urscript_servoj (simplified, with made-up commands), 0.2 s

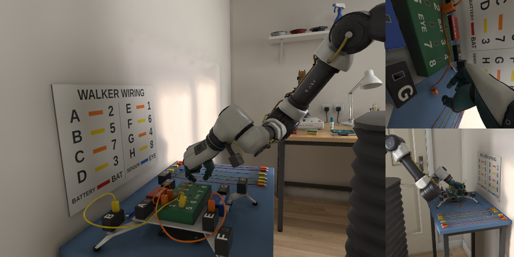R joints -12 38 113 -7 -99 39, 289 -504 64, -44 -34 -83, 72 -68 -11, 9, tips 15 30 124, 15 64 125, 6 43 74, -10 40 66, -22 39 60. Torso joints 370. Base. Camera 764 -53 324, -70 -69 -16, -70 71 -4
servoj([-0.2079, 0.6614, 1.9782, -0.1227, -1.7263, 0.6721])
rq_move(232)
set_thumb([0.015, 0.030, 0.124])
set_index([0.015, 0.064, 0.125])
set_middle([0.006, 0.043, 0.074])
set_ring([-0.010, 0.040, 0.066])
set_little([-0.022, 0.039, 0.060])
set_torso([0.370])
set_base([0.000, 0.000, 0.0000])

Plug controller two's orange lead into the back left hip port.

servoj([-0.2437, 0.6794, 1.9487, -0.0780, -1.6619, 0.7057])
rq_move(234)
set_thumb([0.016, 0.029, 0.124])
set_little([-0.021, 0.039, 0.060])
set_base([0.000, 0.000, 0.0005])
